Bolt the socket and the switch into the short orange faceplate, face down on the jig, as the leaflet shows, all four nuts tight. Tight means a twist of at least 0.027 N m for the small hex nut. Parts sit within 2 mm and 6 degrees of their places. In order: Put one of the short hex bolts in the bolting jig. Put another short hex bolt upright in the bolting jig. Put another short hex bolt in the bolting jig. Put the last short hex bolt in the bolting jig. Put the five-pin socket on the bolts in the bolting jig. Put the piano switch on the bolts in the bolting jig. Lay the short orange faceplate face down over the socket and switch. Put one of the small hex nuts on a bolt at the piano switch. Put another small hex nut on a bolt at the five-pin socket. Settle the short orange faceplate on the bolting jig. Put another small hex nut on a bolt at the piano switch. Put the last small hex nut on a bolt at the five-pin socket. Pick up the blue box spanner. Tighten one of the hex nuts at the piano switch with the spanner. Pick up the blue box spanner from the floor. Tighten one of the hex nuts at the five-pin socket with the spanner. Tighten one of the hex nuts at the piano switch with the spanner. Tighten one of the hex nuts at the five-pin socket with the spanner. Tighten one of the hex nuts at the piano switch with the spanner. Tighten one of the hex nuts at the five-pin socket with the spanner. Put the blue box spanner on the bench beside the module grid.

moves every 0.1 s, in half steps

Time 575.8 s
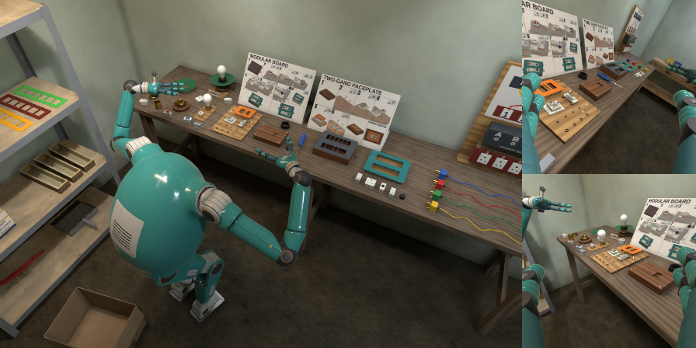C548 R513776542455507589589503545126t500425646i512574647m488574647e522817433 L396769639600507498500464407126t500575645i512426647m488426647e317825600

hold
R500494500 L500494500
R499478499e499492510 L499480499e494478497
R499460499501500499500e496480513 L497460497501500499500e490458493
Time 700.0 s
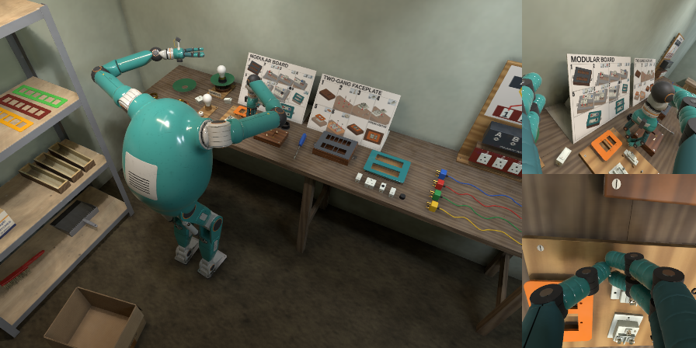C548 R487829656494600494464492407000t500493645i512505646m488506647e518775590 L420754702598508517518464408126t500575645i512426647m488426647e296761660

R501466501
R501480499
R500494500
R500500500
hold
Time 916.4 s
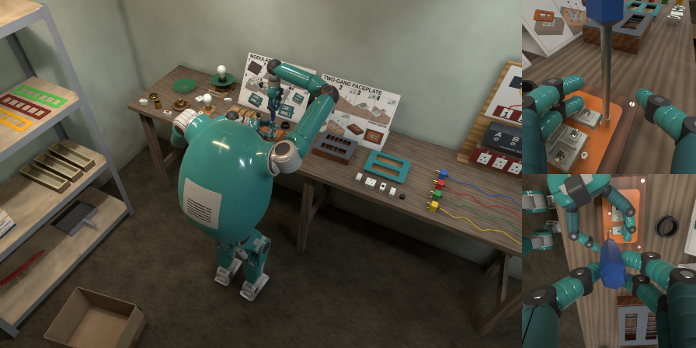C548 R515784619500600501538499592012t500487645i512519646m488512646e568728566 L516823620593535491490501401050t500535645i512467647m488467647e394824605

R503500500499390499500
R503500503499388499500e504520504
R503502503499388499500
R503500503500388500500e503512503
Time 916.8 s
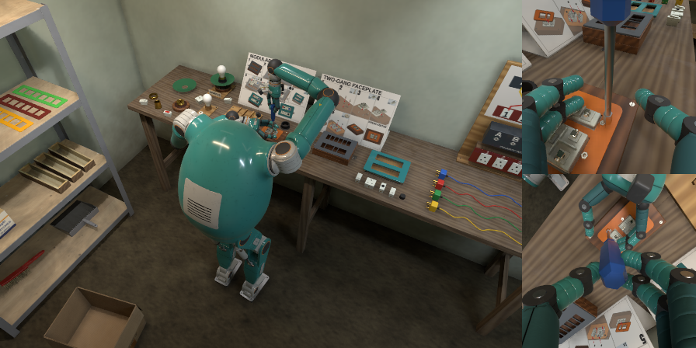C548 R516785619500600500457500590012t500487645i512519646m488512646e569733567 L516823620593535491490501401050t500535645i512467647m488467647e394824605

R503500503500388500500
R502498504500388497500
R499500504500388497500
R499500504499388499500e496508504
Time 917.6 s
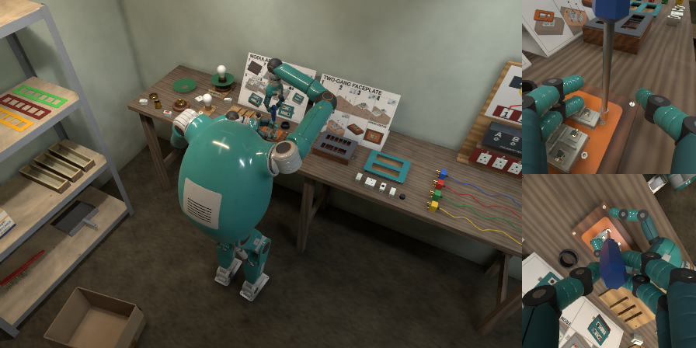C548 R515785621500600499415500447012t500487645i512519646m488512646e568739570 L516823620593535491490501401050t500535645i512467647m488467647e394824605

R497500503500388497500e497506503
R496500502499388499500 Lm500500499
R497500500499388499500
R497500500500388500500t500511495i500486495
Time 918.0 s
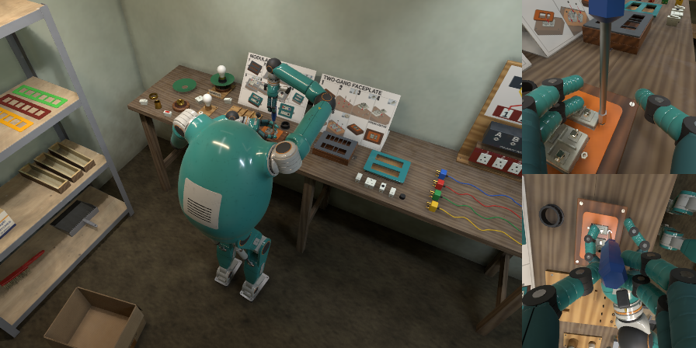C548 R515785621501600499472500404012t500487645i512519646m488512646e567741571 L516823620593535491490501401050t500535645i512467647m488467646e394824605

R496500499500388500500e500504500
R497500497500396497500
R499498499501436499500 Lm500500501
R500500500500478500500
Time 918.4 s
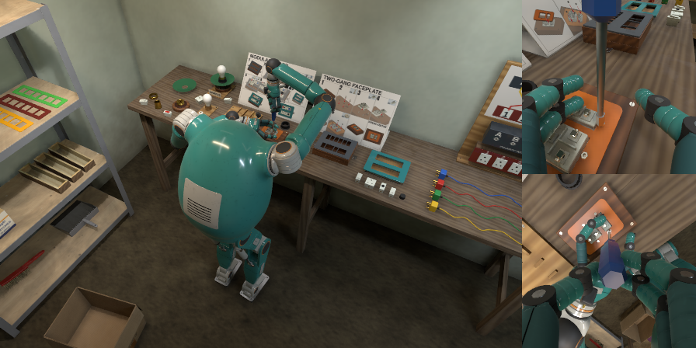C548 R514784621501600500540500408012t500486645i512519646m488512646e567742571 L516823620593535491490500401050t500535645i512467647m488467646e394824605

Lm500500501
hold
R500500500500500500500
R501500499
R501500499499500499500
R501500499
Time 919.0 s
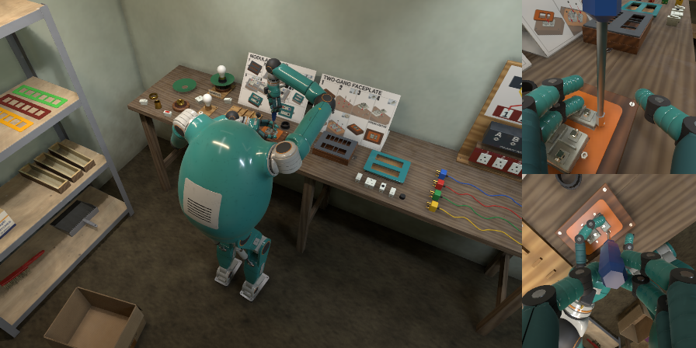C548 R514784620502600500541499409012t500486645i512519646m488512646e567742571 L516823620593535491490501401050t500535645i512467647m488467647e394824605

hold
hold
R501500499
hold
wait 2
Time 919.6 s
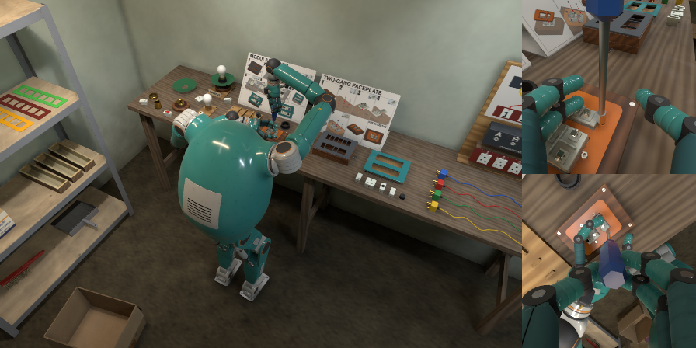C548 R515784620502600500541499409012t500486645i512519646m488512646e567742571 L516823620593535491490501401050t500535645i512467647m488467647e394824605

R501504499497500500500
R500506497
R499506499 Lm500500499
R500506500
R501508501
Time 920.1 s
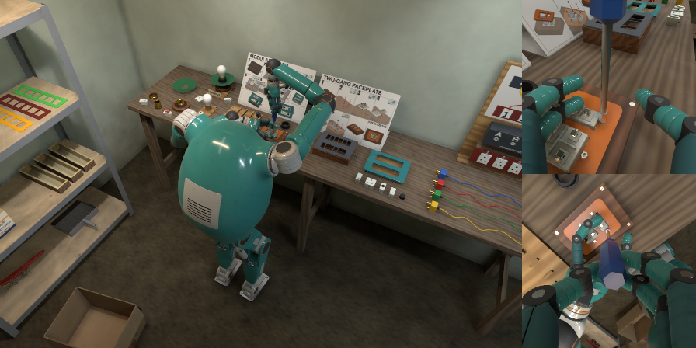C548 R515785620502600499541498409012t500486645i512519646m488512646e567742571 L516823620593535491490501401050t500535645i512467647m488467646e394824605

R501508501500506500500
R500508500500540500500
R500508500500576500500
R501508501501594501500e506494497 Lm500500501
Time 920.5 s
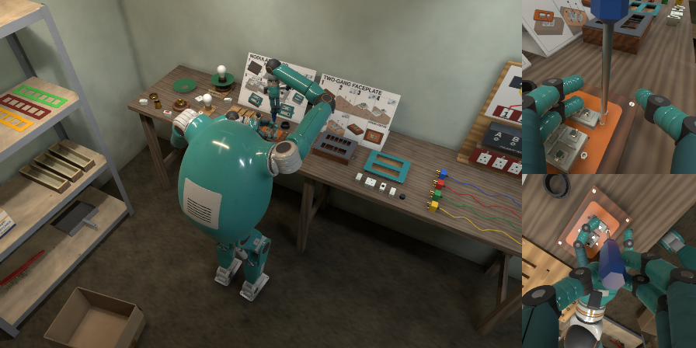C548 R515785620502600499523498403012t500487645i512519646m488512646e567742571 L516823620593535491490501401050t500535645i512467647m488467646e394824605

R503508500501598501500e507492496
R503508500499600501500e504496496
R501508501499592501500e504496496
R501508501500558500500
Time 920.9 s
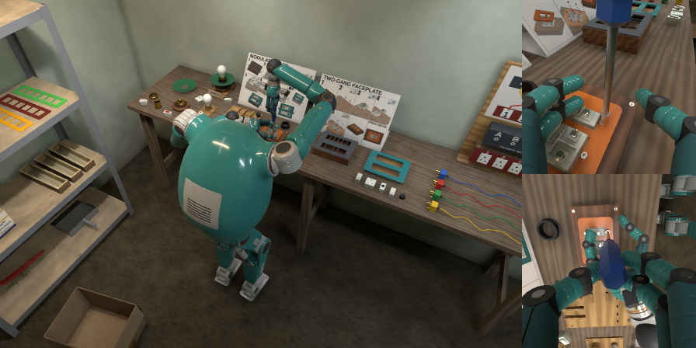C548 R515785620500600498452498412012t500486645i512519646m488512646e568740570 L516823620593535491490501401050t500535645i512467647m488467647e394824605

R501508499500522500500
hold
R501508501
R501508501500506500500
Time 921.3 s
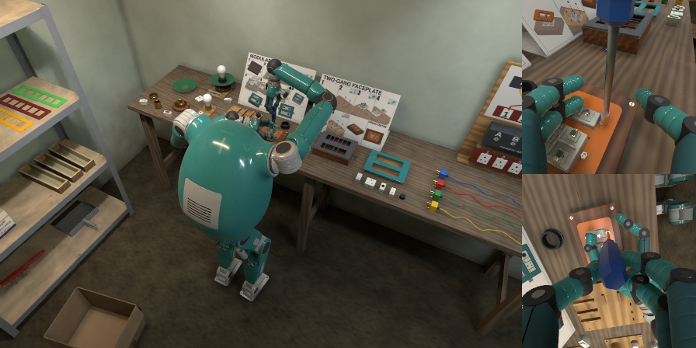C548 R515785620500600499438499421012t500487645i512519646m488512646e568740570 L516823620593535491490501401050t500535645i512467647m488467647e394824605

R500508500500540500500 Lm500501500
R500508500499578501500
R501508501500594503500
R503508500501598501500e507490493
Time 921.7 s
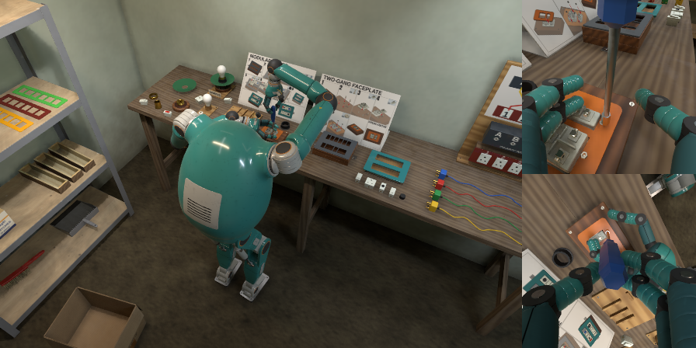C548 R515785620498600499409498458012t500487645i512519646m488512646e569739569 L516823620593535491490501401050t500535645i512467647m488467647e394824605

R501508499500600500500e504486493
R501508499500592500500
R501508501500558500500
R501508501499522501500
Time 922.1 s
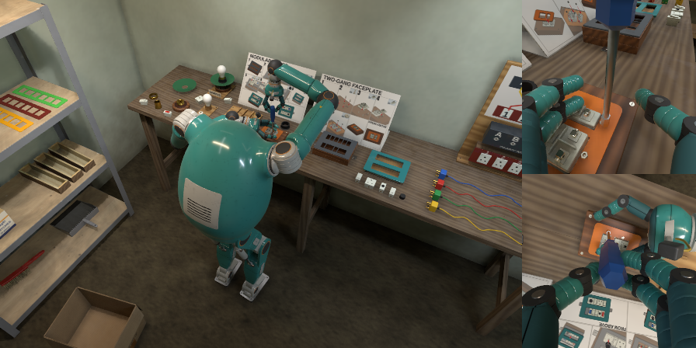C548 R515785620499600500402499517012t500487645i512519646m488512646e569737568 L516823620593535491490501401050t500535645i512467647m488467647e394824605

hold
hold
hold
R503502500
R503496500500492500500 Lm500501499
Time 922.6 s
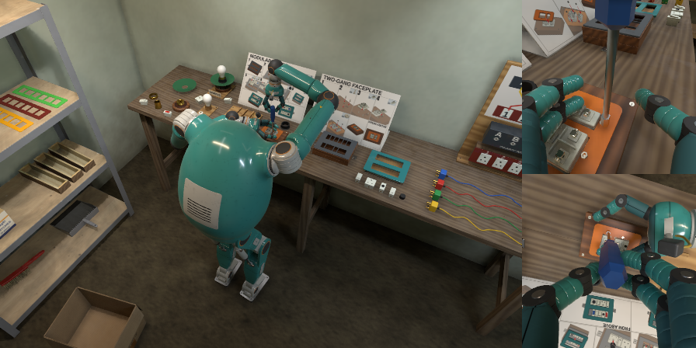C548 R515785619498600500402498519012t500486645i512519646m488512646e570737568 L516823620593535491490501401050t500535645i512467647m488467647e394824605

R501496501501452499500
R500498503500408497500
R499500501499388499500e493508507
R499500501499384499500
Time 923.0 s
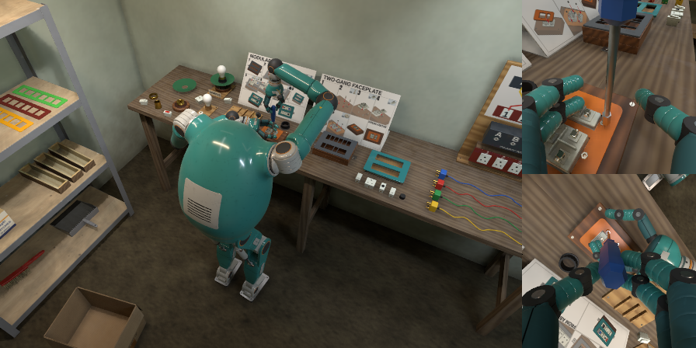C548 R515785620499600499412498453012t500486645i512519646m488512646e569739569 L516823620593535491490501401050t500535645i512467647m488468646e394824605

R500500503500384497500 Lm500499500
R499500501499384499500
R499500501499382499500e494506506 Lm500499501
R499500501500382497500e496486499
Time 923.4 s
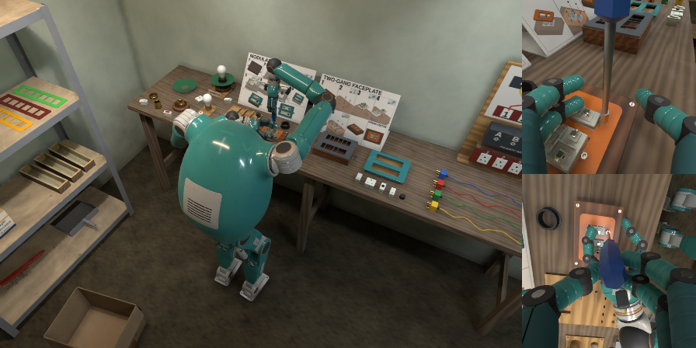C548 R515785620501600498480498402012t500486645i512519646m488512646e568741571 L516823620593535490490500401050t500535645i512467647m488467646e394824605

R500500500500382497500e498482496
R500498500499392499500
R501502499499432499500
R500500500
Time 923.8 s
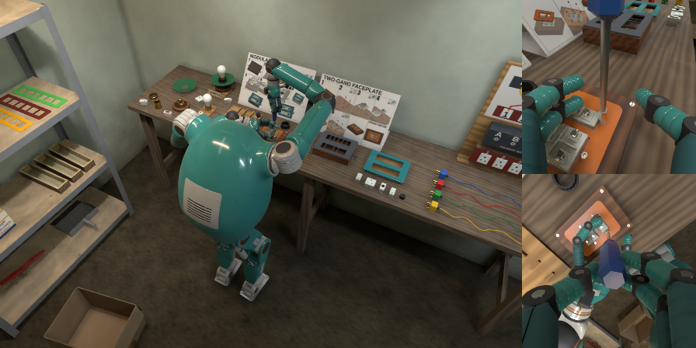C548 R515785620503600499541498409012t500486645i512519646m488512646e567739570 L516823620593535491490500401051t500535645i512467647m488466647e394824605

Rt500511496m500494497 Lm500501500
hold
hold
R497500500500500503500
